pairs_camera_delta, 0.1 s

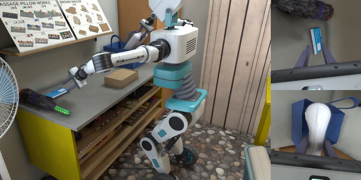R 30 -492 1923, -52 63 58, -70 -70 13, 45. L -458 -23 1359, -69 37 62, -52 -85 -6, 42. Base. Camera 624, -2 -91 -42

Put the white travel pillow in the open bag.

R: position x=-30 y=+14 z=+25 rotation rx=+1.9 ry=-1.0 rz=+2.2 grip=-5 | L: position x=-11 y=+8 z=+18 rotation rx=+3.0 ry=-2.0 rz=+4.2 grip=-6 | base forward=+0 left=+0 turn_left=+0.0
